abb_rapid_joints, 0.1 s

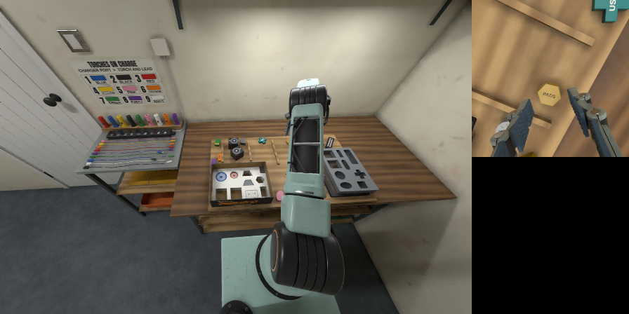R joints 14 67 -19 51 19 65 21, 654 -247 79, 0 0 -100, 77 64 0, 54. Torso joints 394. Base. Camera -4 129 724, 62 -4 -78, -7 -100 0
MoveAbsJ [13.5,66.9,-19.2,50.9,19.3,64.6,20.6], vmax, fine, tool0;
g_MoveTo 53.8;
Set_torso [393.8];
Set_base [0.0,0.0,0.0];

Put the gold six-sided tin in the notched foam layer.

MoveAbsJ [13.6,67.7,-19.0,50.6,19.3,64.1,20.7], vmax, fine, tool0;
Set_base [-0.1,0.1,0.0];
